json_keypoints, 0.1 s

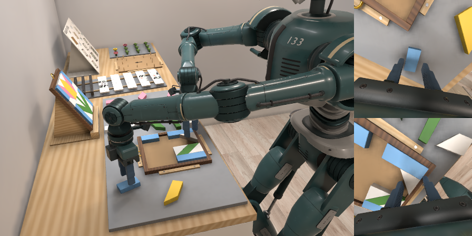R 370 -147 50, -1 1 -100, -70 -71 0, 45. L 615 62 56, 0 1 -100, -32 95 1, 42. Base. Camera 604 845 645, -16 -87 -47, -98 21 -6
{"right": {"points": [370.8, -147.5, 169.8, 392.7, -123.5, 49.8, 346.6, -169.9, 49.9]}, "left": {"points": [615.5, 60.4, 175.9, 605.2, 91.2, 56.3, 625.4, 32.2, 55.6]}, "base": [0.0, 0.0, 0.000]}

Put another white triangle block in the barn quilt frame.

{"right": {"points": [369.5, -153.0, 185.8, 390.1, -128.0, 65.8, 346.5, -176.7, 65.9]}, "left": {"points": [615.2, 60.6, 176.3, 604.9, 91.4, 56.6, 625.1, 32.4, 55.9]}}
